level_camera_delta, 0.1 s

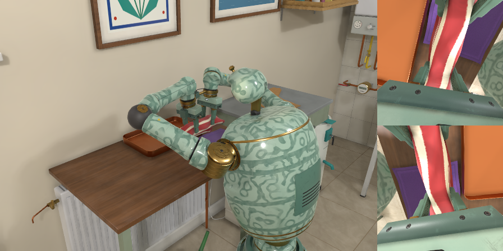R 80 665 1483, -9 99 -11, -76 1 65, 45. L 2 664 1398, 9 99 11, 76 0 -65, 49. Base. Camera 789, -1 42 91, 100 2 0

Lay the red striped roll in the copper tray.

R500499499500500500496 L499500499500500500496 B500500500
